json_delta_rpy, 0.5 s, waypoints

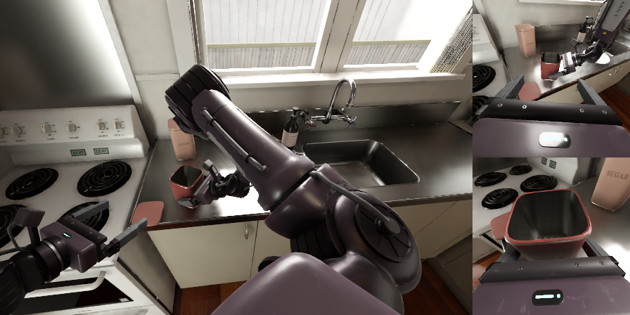R 524 -323 46, 84 22 -50, 25 -97 0, 110. L 470 -97 208, 24 -89 -38, -97 -26 0, 110. Camera 109 -67 601, 47 -59 -66, -78 -63 0

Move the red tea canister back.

{"right": {"position": {"x": 0.8, "y": 0.4, "z": -0.9}, "grip": 0.64}, "left": {"position": {"x": 0.0, "y": 0.1, "z": 0.0}}}
